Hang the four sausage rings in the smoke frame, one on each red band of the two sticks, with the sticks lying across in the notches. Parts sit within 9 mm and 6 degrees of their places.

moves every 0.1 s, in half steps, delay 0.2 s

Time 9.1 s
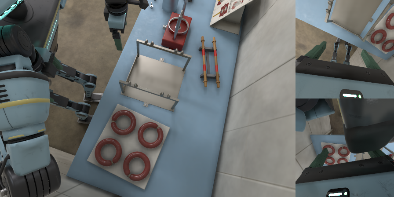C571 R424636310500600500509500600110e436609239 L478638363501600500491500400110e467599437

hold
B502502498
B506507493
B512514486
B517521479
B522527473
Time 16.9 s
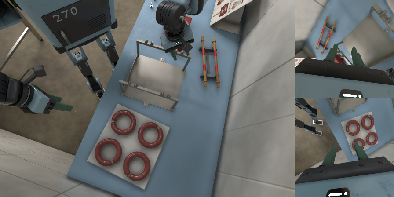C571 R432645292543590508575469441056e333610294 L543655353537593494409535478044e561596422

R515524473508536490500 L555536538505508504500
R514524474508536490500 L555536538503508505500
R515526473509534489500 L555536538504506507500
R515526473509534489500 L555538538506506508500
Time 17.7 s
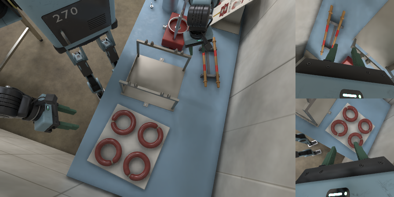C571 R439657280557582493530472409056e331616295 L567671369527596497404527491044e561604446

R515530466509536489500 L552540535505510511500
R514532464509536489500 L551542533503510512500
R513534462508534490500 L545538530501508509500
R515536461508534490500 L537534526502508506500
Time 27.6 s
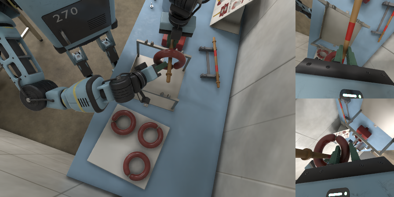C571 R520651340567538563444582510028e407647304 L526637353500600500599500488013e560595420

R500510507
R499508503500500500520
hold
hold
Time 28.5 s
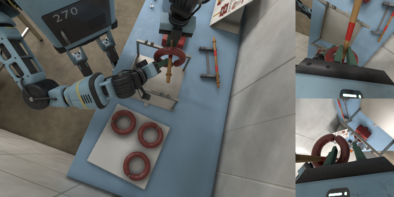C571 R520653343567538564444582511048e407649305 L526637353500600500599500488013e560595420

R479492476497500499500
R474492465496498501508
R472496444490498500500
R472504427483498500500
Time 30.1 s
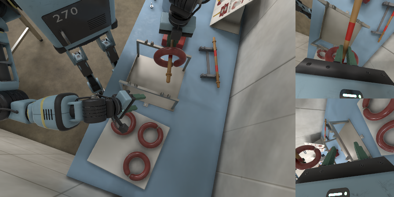C571 R494668301563572530451567444056e383639292 L526637353500600500599500488013e560595420

R460528459463494499500
R462526458463494499500
R462528458463492499500
R462526458462492497500
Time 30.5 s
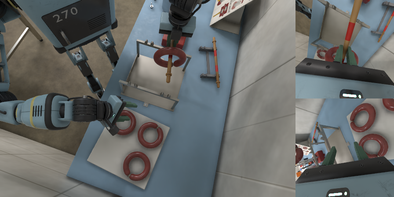C571 R486674292563577512454549426056e374638291 L526637353500600500599500488013e560595420

R460526459462494497500
R463526460463494499500
R467532462463494499500
R473540467464494497500
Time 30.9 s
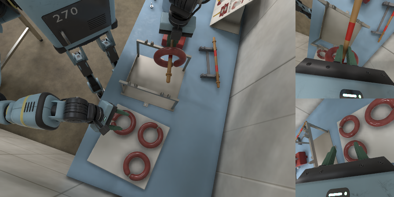C571 R478679283564576493460526412056e365638291 L526637353500600500599500488013e560595420

R480544475467494498500
R487544485473496499500
R493536493480498499500
R498526497487498499500
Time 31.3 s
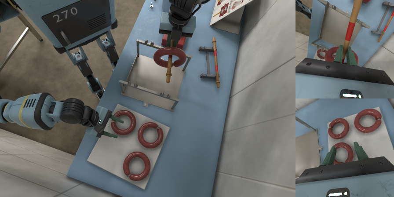C571 R474688277566572478464505407056e360642294 L526637353500600500599500488013e560595420

R502514499
hold
hold
hold
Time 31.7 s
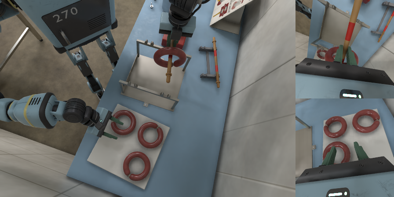C571 R473692277566571475465500406056e360645295 L526637353500600500599500488013e560595420

R498510501
R500520500 L500498500500496500500
R500534500 L500500500500490500500
R500544500 L500498500499486498500
R500552500 L500498500499482498500
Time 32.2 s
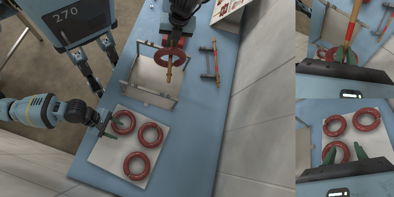C571 R473696277566571475465500406056e360646296 L526637353500600501600500491013e560595420

R500552500 L500498500500478500500
R500544500e507514507 L500500500498474501500e499492503
R500534500e505508504 L500500500498470501500
R500520500 L500496500500466500500
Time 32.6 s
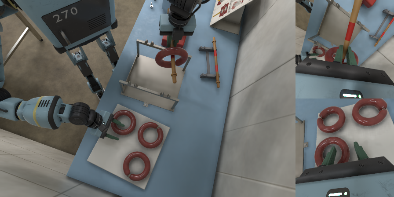C571 R473707277566571475465500406056e362651298 L526637353500600500600499507013e560594420

R498512501500500500466 L500498500500464500500
L500498500500462500500
R500502500 L500500500500458500500
R499502498 L500498500499456498500
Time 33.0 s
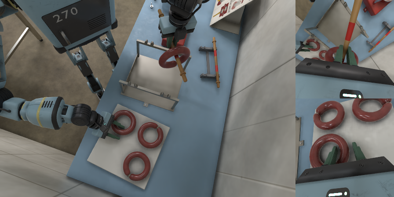C571 R473710277567570475465500406033e362652299 L526637353500600500594500533013e560593420

L500498500499456498500
L500498500500456500500
L500500500500456500500e498492501
L499500498500456500500
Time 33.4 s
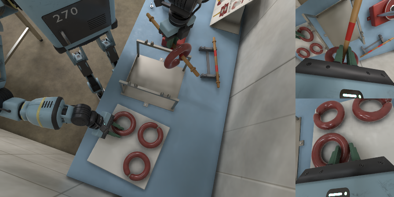C571 R473710277567571475465500406029e362652299 L526637353500600500578500563013e560593421

L499496498500456500500
R500496500 L500500500500454500500
R500486500 L500498500499454498500
R503470501502502499500 L500498500501456497500
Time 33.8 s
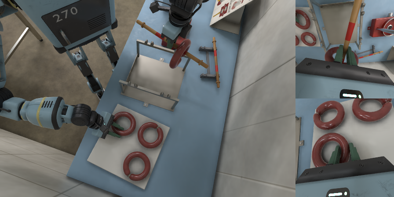C571 R473710277566571475465500406029e362651299 L526637353500600500553500585013e560592421

R507454503506502498500 L500498500502456499500
R512448507514502500500 L500500500500454500500e499490503
R517446510522504500500 L500498500500454500500
R525454515529506500500 L501498502500456500500
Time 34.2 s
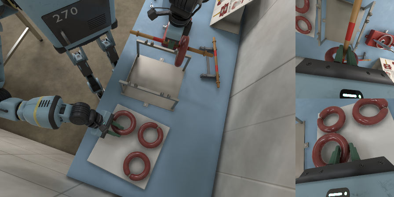C571 R475701278566572478464504407029e362648297 L526637353500600501521499598013e560591421

R530460519534506501500 L500498500500456500500
R531464518537506501500 L500500500500454500500
R532464519537506501500 L500498500501454497500
R531466520537508501500 L498498501501456497500
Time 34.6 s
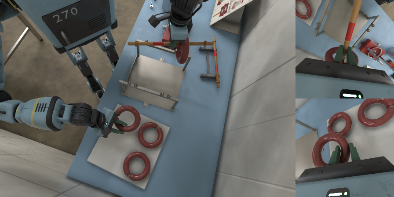C571 R480693281565576492459526412029e368644294 L526637353499600500487500599013e560591421

R531464520538508499500e534486494 L498498501500456500500
R531464518538508499500 L500498500500456500500
R532464519539508500500 L500498500500456500500
R532466519537508501500 L500500500502456499500e500492500
